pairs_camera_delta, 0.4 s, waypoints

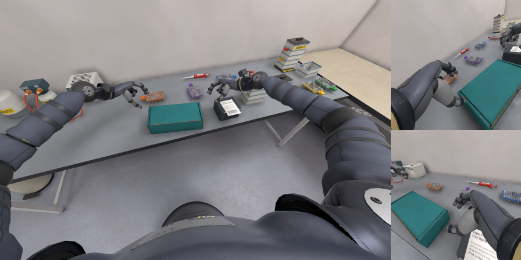R 93 -178 683, -65 60 47, -40 -79 46, 53, tips 15 12 124, 24 80 125, 6 81 125, -10 40 66, -22 39 59. L -256 -152 634, 49 40 78, -23 92 -33, 66, tips 15 -6 124, 23 -87 125, 6 -87 125, -10 -40 66, -22 -39 60. Base. Camera 585, 0 -59 -81

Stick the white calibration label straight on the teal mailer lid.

R: position x=+37 y=+4 z=-43 rotation rx=+15.1 ry=+10.4 rz=+2.0 grip=-1 thumb thumb_x=+0 thumb_y=+0 thumb_z=+0 index index_x=+0 index_y=+1 index_z=+0 middle middle_x=+0 middle_y=+0 middle_z=+0 ring ring_x=+0 ring_y=+0 ring_z=+0 little little_x=+0 little_y=+0 little_z=+0 | L: position x=+0 y=+0 z=+0 grip=-1 thumb thumb_x=+0 thumb_y=+0 thumb_z=+0 index index_x=+0 index_y=+0 index_z=+0 middle middle_x=+0 middle_y=+0 middle_z=+0 ring ring_x=+0 ring_y=+0 ring_z=+0 little little_x=+0 little_y=+0 little_z=+0 | base forward=+0 left=+0 turn_left=+0.0
